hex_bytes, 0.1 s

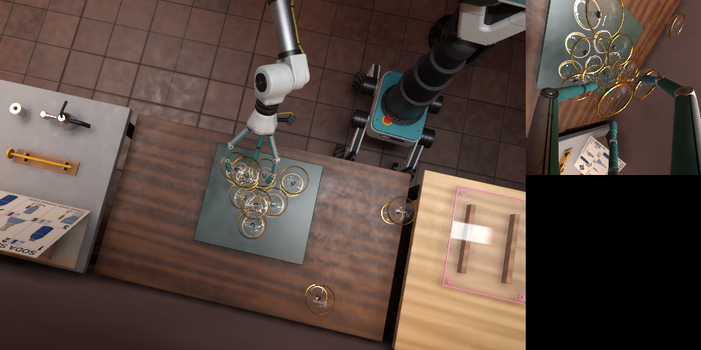R -42 1255 235, -20 77 -60, -24 -64 -73, 104, tips 0 -42 200, 58 33 200, -58 33 200. Base. Camera 1517, -1 99 17, 100 1 0

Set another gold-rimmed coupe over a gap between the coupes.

9047D27937FE8157E6666800800800800800800800800800800800800
